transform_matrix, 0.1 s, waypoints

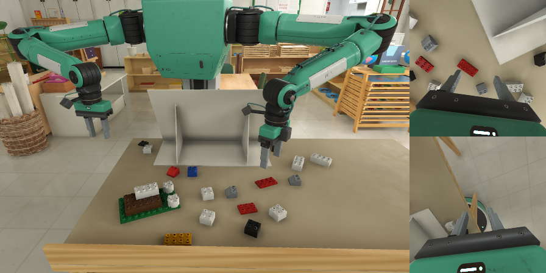R 451 -219 848, -1 0 -100, 4 -100 0, 46. L 420 371 816, 0 -1 -100, -90 43 0, 78. Base. Camera 1081 337 1211, -86 -23 -45, -25 97 -1
right matrix: 0.999 0.038 -0.005 0.451 0.038 -0.999 -0.001 -0.219 -0.005 0.001 -1.000 0.848; gripper: 0.046
left matrix: -0.427 -0.904 0.001 0.420 -0.904 0.427 -0.007 0.371 0.006 -0.004 -1.000 0.816; gripper: 0.078
base: 0.000 0.000 0.000

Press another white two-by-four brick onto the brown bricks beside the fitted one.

right matrix: 0.999 0.038 -0.003 0.451 0.038 -0.999 0.000 -0.219 -0.003 0.000 -1.000 0.848
left matrix: -0.334 -0.942 0.004 0.364 -0.942 0.334 -0.010 0.429 0.008 -0.007 -1.000 0.807
